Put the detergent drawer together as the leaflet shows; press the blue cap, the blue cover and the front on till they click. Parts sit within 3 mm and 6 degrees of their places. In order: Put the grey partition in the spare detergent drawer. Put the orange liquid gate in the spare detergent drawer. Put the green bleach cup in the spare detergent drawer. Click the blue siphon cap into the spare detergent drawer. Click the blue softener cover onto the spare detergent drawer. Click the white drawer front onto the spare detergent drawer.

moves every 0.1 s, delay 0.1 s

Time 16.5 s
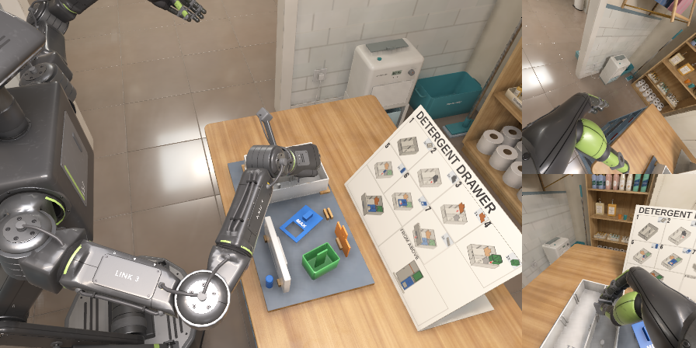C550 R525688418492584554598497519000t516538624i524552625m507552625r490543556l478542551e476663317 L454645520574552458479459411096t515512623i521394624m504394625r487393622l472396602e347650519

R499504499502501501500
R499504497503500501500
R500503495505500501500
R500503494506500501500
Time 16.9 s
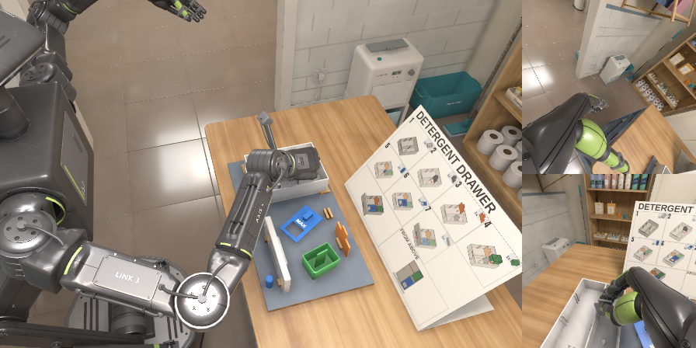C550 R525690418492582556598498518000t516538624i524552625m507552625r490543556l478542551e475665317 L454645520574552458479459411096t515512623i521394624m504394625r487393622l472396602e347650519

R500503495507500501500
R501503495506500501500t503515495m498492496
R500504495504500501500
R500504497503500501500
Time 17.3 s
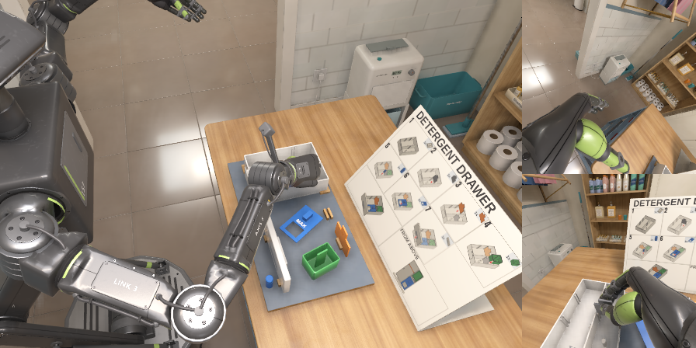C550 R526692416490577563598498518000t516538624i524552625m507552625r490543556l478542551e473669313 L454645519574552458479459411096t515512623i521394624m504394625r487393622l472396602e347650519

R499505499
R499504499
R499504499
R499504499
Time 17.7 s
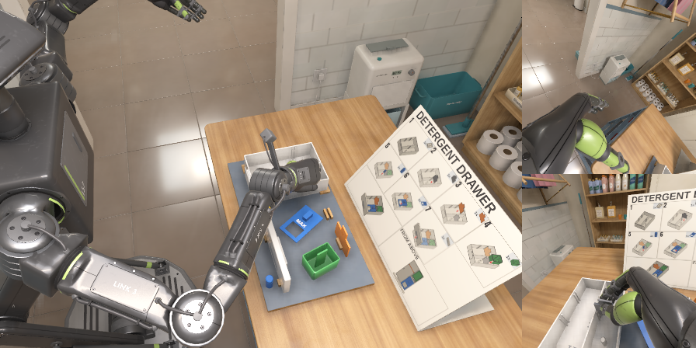C550 R526694416490575565598498518000t516538624i524552625m506552625r490543556l478542551e472671312 L454645520574552458479459411096t515512623i521394624m504394625r487393622l472396602e347650519

R499504499
R500504499
R500504499
R499504498
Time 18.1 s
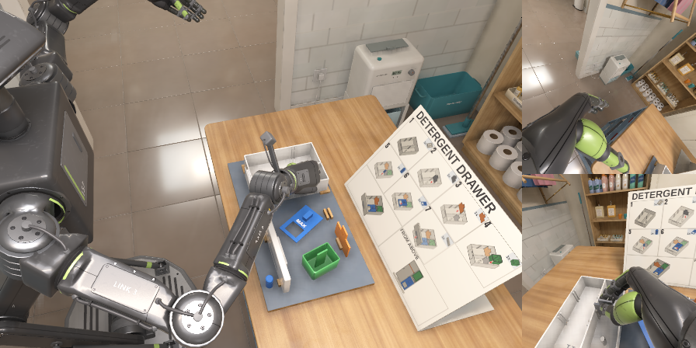C550 R526697416490575565598498518000t516538624i524552625m506552625r490543556l478542551e472672312 L454645520574552458479459411096t515512623i521394624m504394625r487393622l472396602e347650519

R499504498
R499504499
R499504499
R499504499
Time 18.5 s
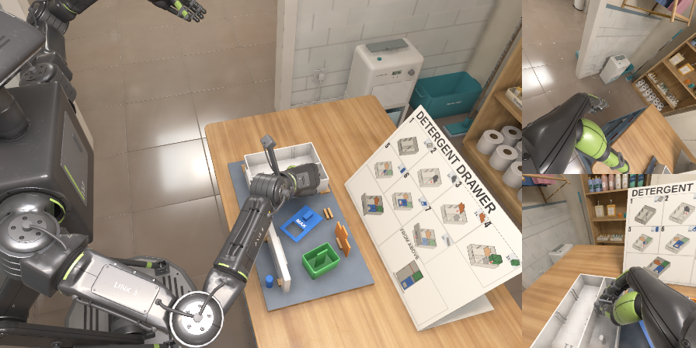C550 R526699416490575565598498518000t516538624i524552625m506552625r490543556l478542551e472673312 L454645520574552458479459411096t515512623i521394624m504394625r487393622l472396602e347650519

R499504499
R499504499
R499503499m500493497
hold
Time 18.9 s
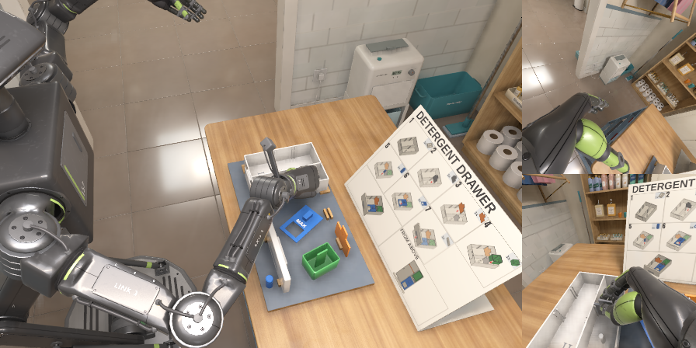C550 R526701416490575565598498518000t516538624i524552625m506552625r490543556l478542551e471674312 L454645520574552458479459411096t515512623i521394624m504394625r487393622l472396602e347650519

R499500499
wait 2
R499498499t501511496i498495498m499494497
R499497499t500503499i500498499m500498499
R499495499t500499500i500501500m500501500
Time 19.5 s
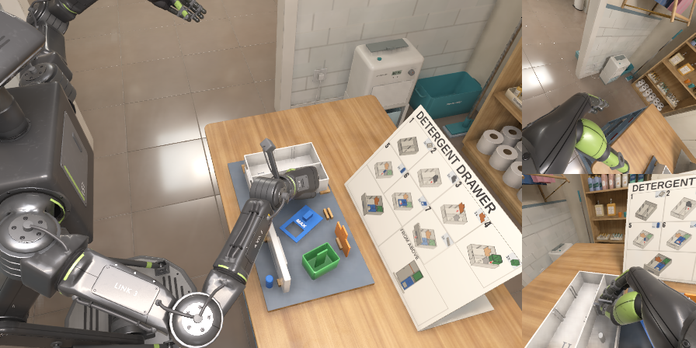C550 R526701416490575565598498518000t516538624i524552626m507552625r490543556l478542551e471674312 L454645520574552458479459411096t515512623i521394624m504394625r487393622l472396602e347650519

R499491499t500497500i500503500m500504500
R500484498t500495500i500507500m500507500r500500501e503490499
R502479495t500485500i500517500m500516500r500497503l500499501
R508481484501499501500t500489500i500514500m500513500r500498506l501498505
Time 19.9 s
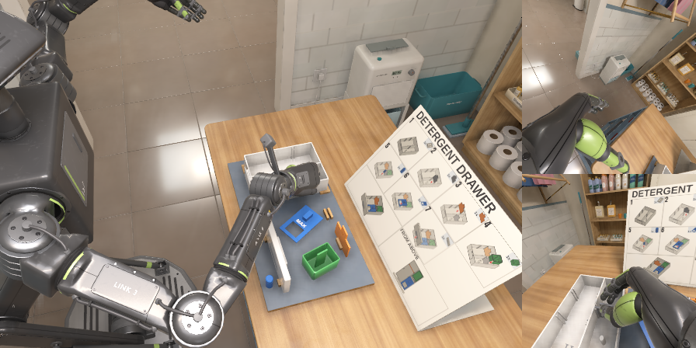C550 R526697415490575565598498518008t515534624i524557625m507558625r490542556l478542551e472672312 L454645520574552458479459411096t515512623i521394624m504394625r487393622l472396602e347650519

R516485473502499501500t500494500m499508500r500499504l500498504
R522491464503499501500r500500503l501498504
R524497460504498501500r500500502l501498503
R525500459504498501500l501499503
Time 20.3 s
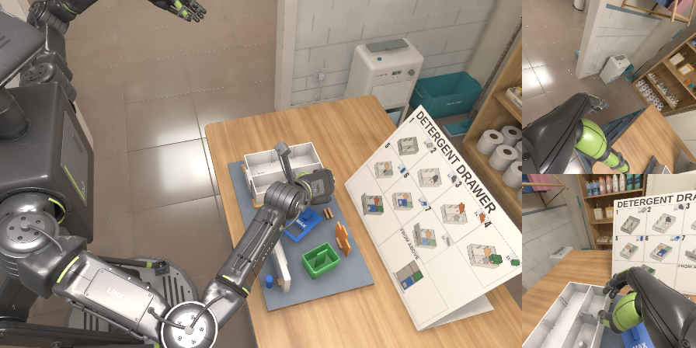C550 R533692403488573568598499519028t515525624i524569625m506569625r490540561l478539556e471669306 L454645519574552458479459411096t515512623i521394624m504394625r487393622l472396602e347650519

R525499459504499501500i500499500r500500502
R525500458504499501500r500500502
R524499459504498501500r500500502l500501501
R523499462504498501500r500500502e500500500
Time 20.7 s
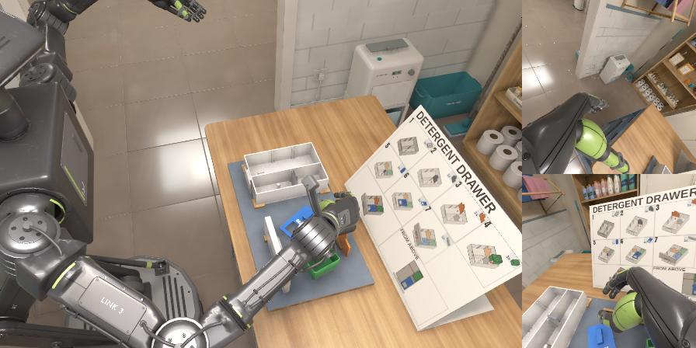C550 R544692385485568572598499521028t515525624i524568625m506569625r490540564l479538558e468670301 L454645519574552458479459411096t515512623i521394624m504394625r487393622l472396602e347650519

R521500466503499501500l500501501
R515505475502499501500r500500501
R507510486
R502506494
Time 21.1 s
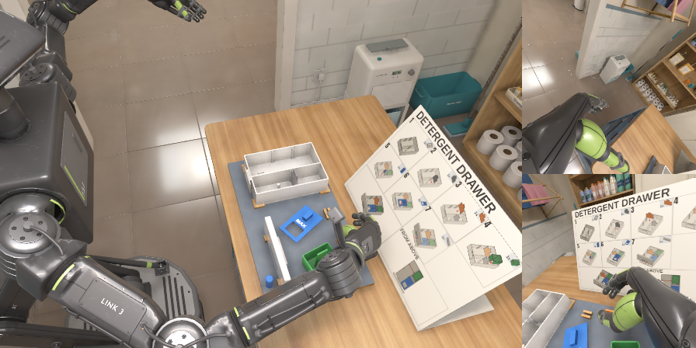C550 R552694372482565574597500524028t515525624i524568625m506569625r490540566l478539559e468671302 L454645519574552458479459411096t515512623i521394624m504394625r487393622l472396602e347650519

R500501498
hold
hold
R498504500501500500500t500504500i500495500m500495500
R497509500
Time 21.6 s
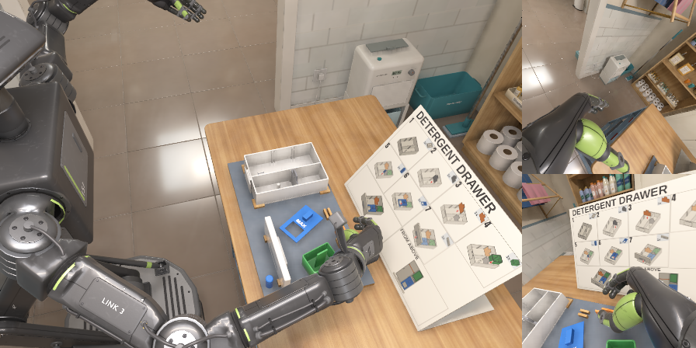C550 R553695371482565574597500524028t515525624i524568625m506569625r490540566l478539559e468672302 L454645519574552458479459411096t515512623i521394624m504394625r487393622l472396602e347650519

R498513500t500504500i500495500m500495500
R499513500t499504500i500494500m500495500
R499513499i500495500m500495500
R499509499t500503500i500494500m500495500
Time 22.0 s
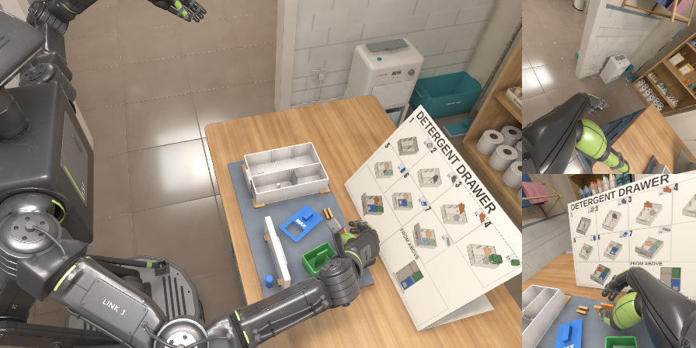C550 R552700372482564574597500524017t515530624i524562626m506563625r490540566l478539559e467674303 L454645519574552458479459411096t515512623i521394624m504394625r487393622l472396602e347650519

R499504499t500504500i500494500m500495500
Rt500504500i500494500m500495500
Rt500504500i499494500m500495500
Rt500504500m500495500
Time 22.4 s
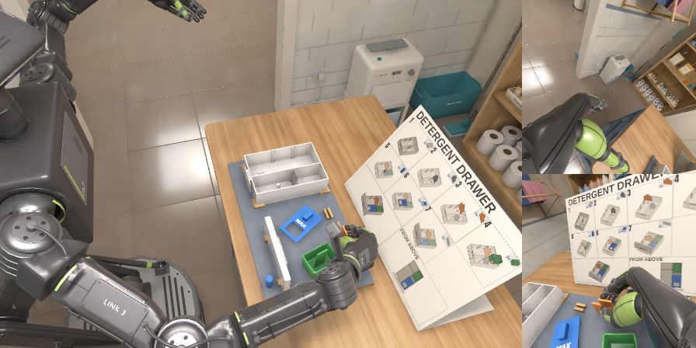C550 R552703372482564574597500524006t515534624i524555626m506556625r490540566l478539559e467676303 L454645519574552458479459411096t515512623i521394624m504394625r487393622l472396602e347650519

Rt500504500m500496500
Rt500503499i499496498m500499499
Rt501509496i499494497m500497497r500500498l500500499
Rt502516494i498491496m500494496r500500497l501500497
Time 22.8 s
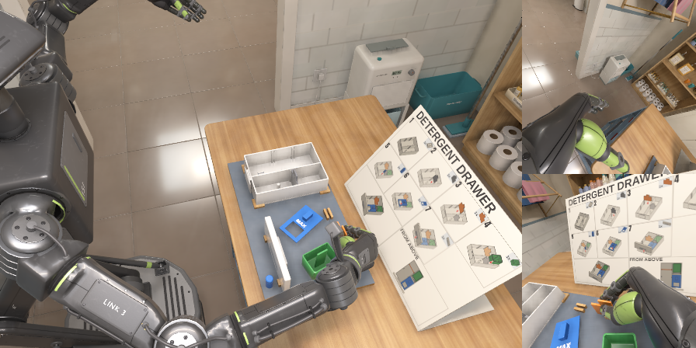C550 R552703372482564574597500524001t515536625i524552626m506552626r490540566l478539559e467676303 L454645519574552458479459411096t515512623i521394624m504394625r487393622l472396602e347650519

Rt502517494
Rm499494497r500500497
R499497499t502515495i497491497r500500497l501501498
R499488499l501501498
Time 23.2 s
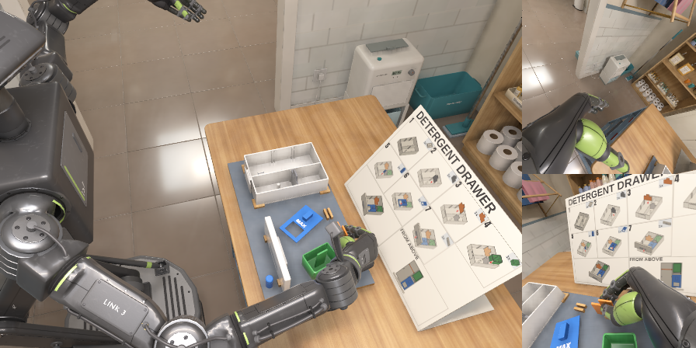C550 R552703372482564574597500524000t515537624i524551625m507552624r490540563l479539556e467676303 L454645519574552458479459411096t515512623i521394624m504394625r487393622l472396602e347650519

R499477500r500500497l500500498
R497467504l500500498
R494462510r500501497l500500498
R490466522499500500500e504482499
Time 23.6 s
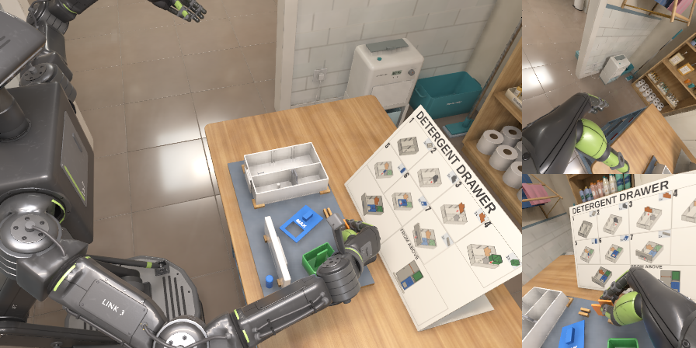C550 R552694373482564575597500524000t515537624i523551626m506552624r490540560l479540554e467672302 L454645519574552458479459411096t515512623i521394624m504394625r487393622l472396602e347650519

R485475534498500500500r500501498l500501498
R482487541498500499500
R481495545498500499500
R481498545498500500500r500501499l500501499
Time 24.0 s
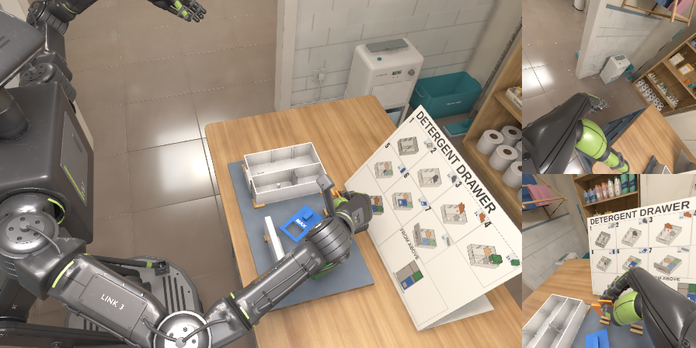C550 R546683386482566573597500523000t515537624i523551626m506552624r490541557l478541552e470666303 L454645519574552458479459411096t515512623i521394624m504394625r487393622l472396602e347650519

R482498544498500499500
R481499544498500499500
R480499544498500499500e509495523
R481498544498500499500e509492525
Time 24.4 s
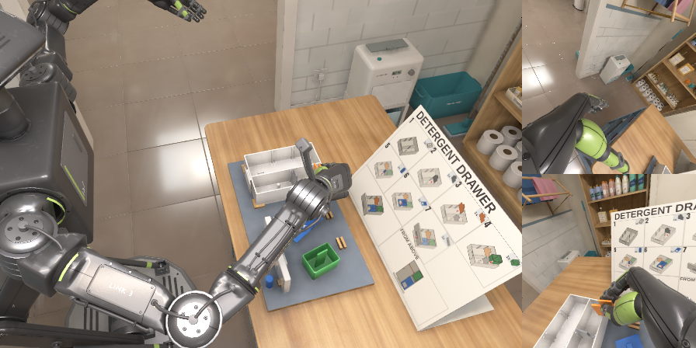C550 R539684407483569571597500523000t515537624i523551626m506552624r490542556l478542551e473665311 L454645520574552458479459411096t515512623i521394624m504394625r487393622l472396602e347650519

R481498544498500500500
R482498541498500500500
R484500536498500499500
R489504526
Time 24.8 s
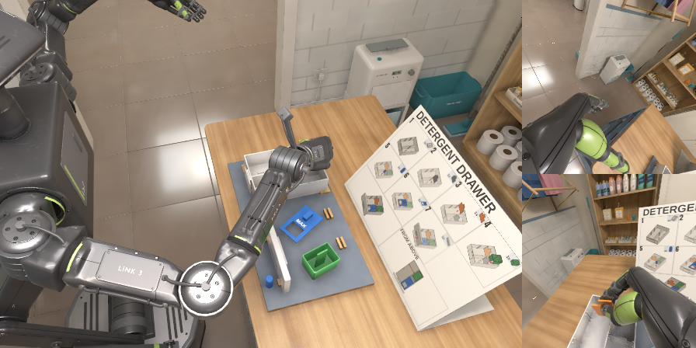C550 R530683429483571568597501524000t515537624i523551626m506552624r490542556l478542551e477663326 L454645520574552458479459411096t515512623i521394624m504394625r487393622l472396602e347650519

R493508514
R496506505
hold
hold
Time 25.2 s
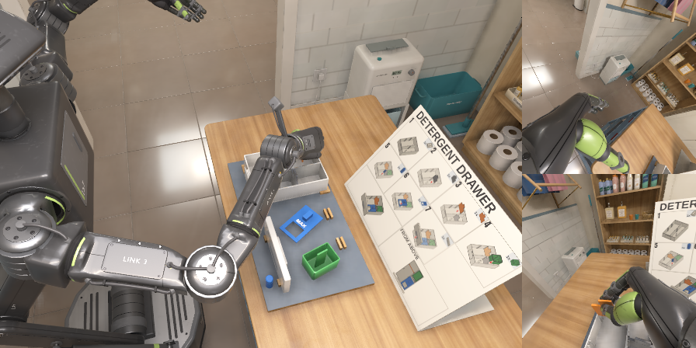C550 R528686435484572568597500523000t515537624i523551626m506552624r490542556l478542551e478664329 L454645520574552458479459411096t515512623i521394624m504394625r487393622l472396602e347650519

R499499499
R500499499500501500500
R501500499501505500500
R501501500503508499500
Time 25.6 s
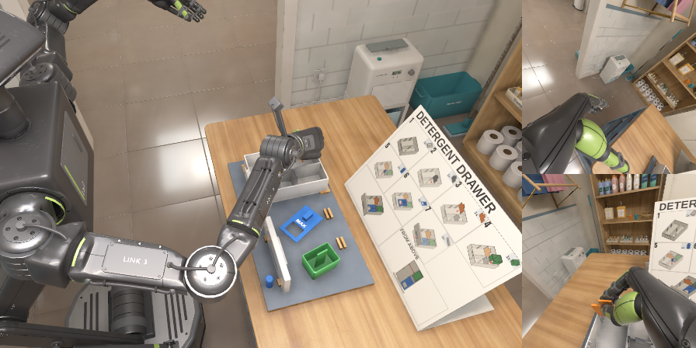C550 R528686435485572568598500522000t515537624i523551626m506552624r490542556l478542551e478664330 L454645520574552458479459411096t515512623i521394624m504394625r487393622l472396602e347650519

R500501500503506499500
R500501499
R500502499
R499504499
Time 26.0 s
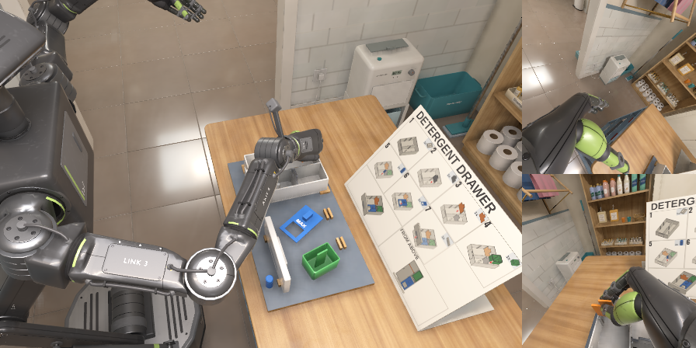C550 R529687436490570571599499515000t515537624i523551626m506552624r490542556l478542551e477666329 L454645520574552458479459411096t515512623i521394624m504394625r487393622l472396602e347650519

R498504500t501515494r499501499
R498503500
R499504499501500500500
R500505498502500501500e499502498
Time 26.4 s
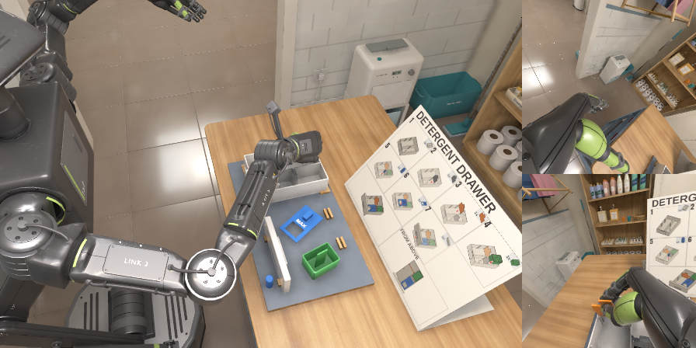C550 R529689436490570571599499515000t514537624i523551626m506552624r490543556l478542551e477667330 L454645520574552458479459411096t515512623i521394624m504394625r487393622l472396602e347650519

R500504496504500501500e499503496
R500503495505500501500
R500504495505500501500
R500504496505500501500m500495498
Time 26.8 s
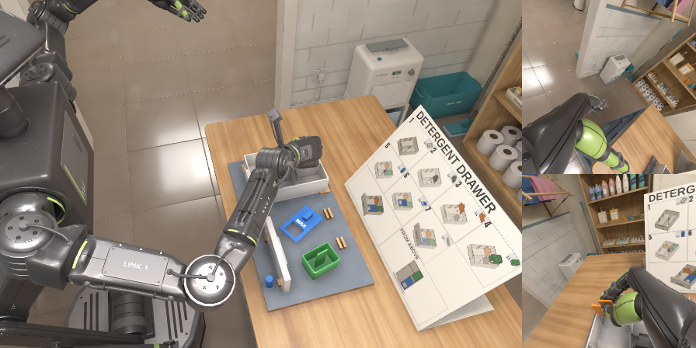C550 R529692435489565575599499515000t514537623i523551626m506552624r489543556l478542551e476669328 L454645519574552458479459411096t515512623i521394624m504394625r487393622l472396602e347650519

R500504497504500501500
R500504498
R500504498
R499504499
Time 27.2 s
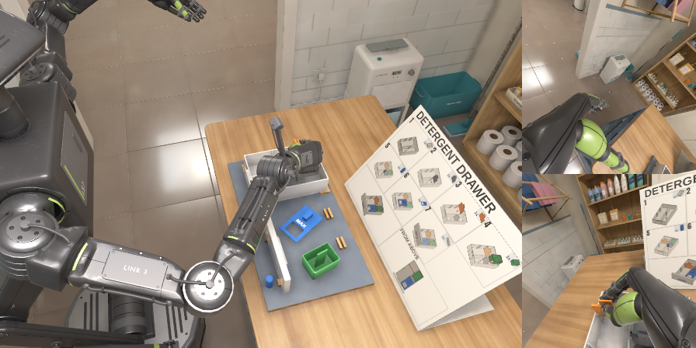C550 R529694435488562578599500515000t514537623i523551626m506552625r489543556l478542551e475672326 L454645520574552458479459411096t515512623i521394624m504394625r487393622l472396602e347650519

R499504499
R499503499
R499503499
R499504499
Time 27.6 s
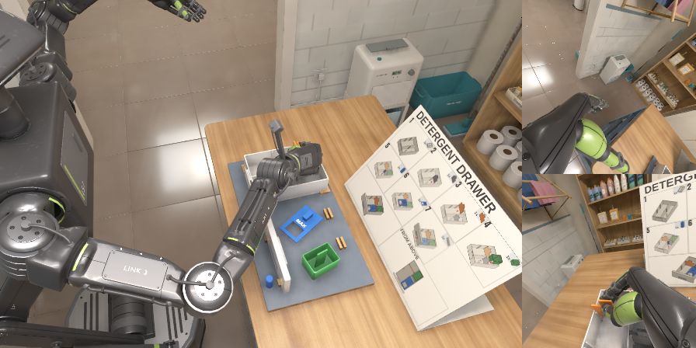C550 R529696435488562578599500515000t514537623i523551626m506552625r489543556l478542551e475673326 L454645520574552458479459411096t515512623i521394624m504394625r487393622l472396602e347650519

R499504499
R499504499
R500504499
R500504499
